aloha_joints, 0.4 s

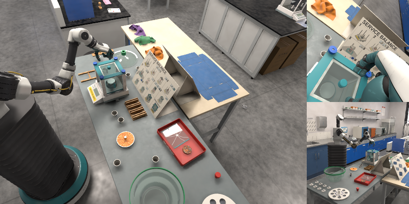R joints 43 5 94 -23 -107 31, 552 -336 322, 0 -1 -100, 69 -72 1, 50, tips 15 14 124, 24 79 125, 6 79 126, -10 40 66, -21 39 59. Torso joints 443. Base. Camera -341 -912 1123, 63 16 -76, 31 -95 6
[0.758, 0.087, 1.635, -0.394, -1.872, 0.539, 0.52, 0.015, 0.014, 0.124, 0.024, 0.079, 0.125, 0.006, 0.079, 0.126, -0.010, 0.040, 0.066, -0.021, 0.039, 0.059, 0.443, 0.000, 0.000, 0.000]

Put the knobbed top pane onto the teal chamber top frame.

[0.796, 0.076, 1.652, -0.412, -1.925, 0.512, 0.52, 0.015, 0.014, 0.124, 0.024, 0.079, 0.125, 0.006, 0.080, 0.125, -0.010, 0.040, 0.066, -0.021, 0.040, 0.059, 0.443, 0.000, 0.000, 0.000]
